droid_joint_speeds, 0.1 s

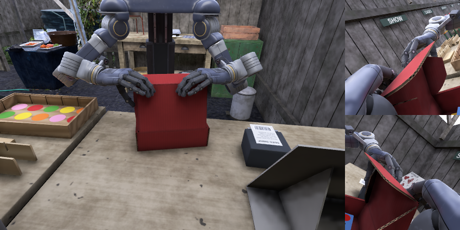R joints 59 54 -71 94 112 -55 -51, 503 -86 184, 17 62 -77, 35 69 63, 78, tips 16 0 124, 21 94 125, 4 93 126, -13 93 122, -28 95 107. L joints 46 40 -50 95 94 -68 -46, 503 68 182, 17 -62 -77, -34 70 -63, 76, tips 17 -2 125, 21 -93 125, 4 -93 125, -12 -94 121, -27 -91 108. Torso joints 507. Base. Camera 1084 -45 445, -87 9 -49, 9 100 2

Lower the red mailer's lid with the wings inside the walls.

[0.00, 0.00, 0.00, 0.00, 0.00, 0.00, 0.00, 0.34, 0.000, 0.000, 0.000, 0.000, 0.000, 0.000, 0.000, 0.000, 0.000, 0.000, 0.000, 0.000, 0.000, 0.000, 0.000, 0.00, 0.00, 0.00, 0.00, 0.00, 0.00, 0.00, 0.23, 0.000, 0.000, 0.000, 0.000, 0.000, 0.000, 0.000, 0.000, 0.000, 0.000, 0.000, 0.000, 0.000, 0.000, 0.000, 0.000, 0.000, 0.000, 0.00]
